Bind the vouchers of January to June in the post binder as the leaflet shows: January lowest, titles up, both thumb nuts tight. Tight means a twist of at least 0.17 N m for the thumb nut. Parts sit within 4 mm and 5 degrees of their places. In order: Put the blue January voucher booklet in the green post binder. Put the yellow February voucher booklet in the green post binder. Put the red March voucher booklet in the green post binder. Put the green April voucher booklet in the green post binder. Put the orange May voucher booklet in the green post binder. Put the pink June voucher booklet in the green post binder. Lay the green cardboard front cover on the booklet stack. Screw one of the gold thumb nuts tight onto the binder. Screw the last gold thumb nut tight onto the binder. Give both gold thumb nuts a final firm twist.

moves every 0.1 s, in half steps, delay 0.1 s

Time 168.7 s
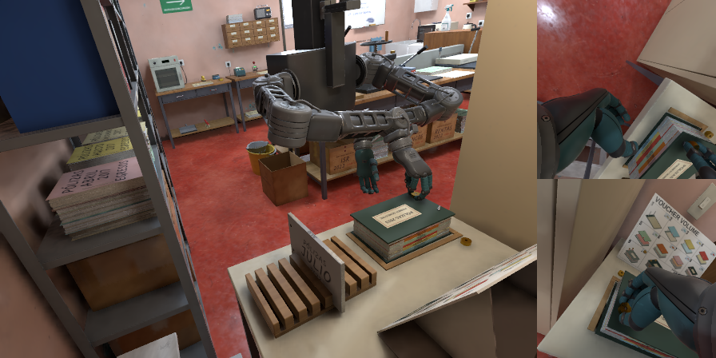C526 R595618439500600500511500401014t512533624i525561625m507563625r490543556e510551429 L577624470497525403499403475041t515481624i521426625m504425625r487425621e659580532

R500504502500584502500e578498520
R500504502500574502500e572474520
R500502502500544502500
hold
R498502504500504500500t513531485
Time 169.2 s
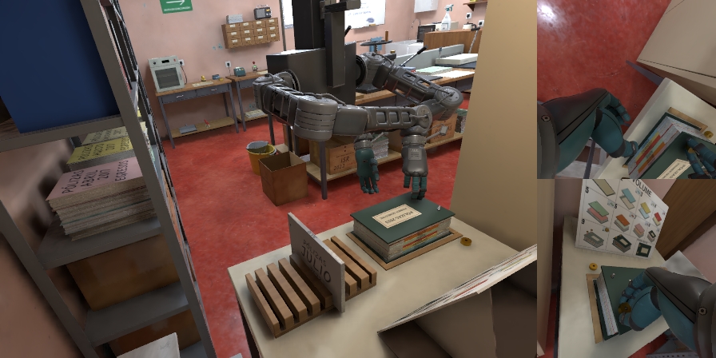C526 R595618439500600500463500407014t512533624i525561625m507563625r490543556e522548432 L577624470497525403499403475041t515481624i521426625m504425625r487425621e659580532

hold
hold
Rt509524491i497488496m499486494
Rt502508498i499496499m499495499
Rt499499500i500501500m500501500
